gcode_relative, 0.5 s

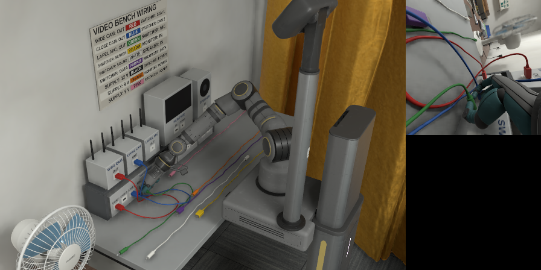R 521 162 30, 46 6 -89, 2 100 8, 2, tips 16 28 91, 17 48 92, 5 37 53. Base. Camera -454 1285 1174, 46 -72 -52, -84 -54 0

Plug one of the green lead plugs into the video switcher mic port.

G91 G1 X-6.7 Y0.5 Z-0.7 A0.0 B0.0 C0.0 S0.0
